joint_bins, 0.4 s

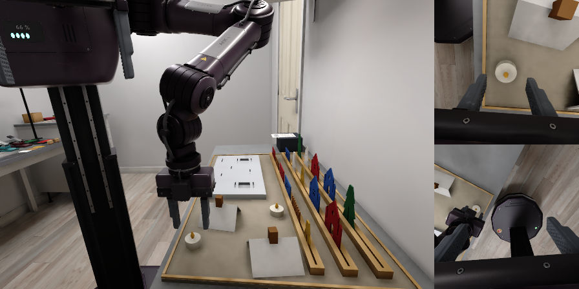R joints 145 -10 -133 96 -29 48 -158, 439 69 378, 0 0 -100, 0 -100 0, 110. L joints 73 51 -111 110 -60 -22 111, 357 210 68, 0 0 -100, 56 83 0, 54. Torso joints 837. Base. Camera 739 104 349, -87 41 -27, 45 89 -7

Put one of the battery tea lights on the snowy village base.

128 128 128 128 128 128 128 255 125 127 127 125 132 127 125 126 128 128 128 128
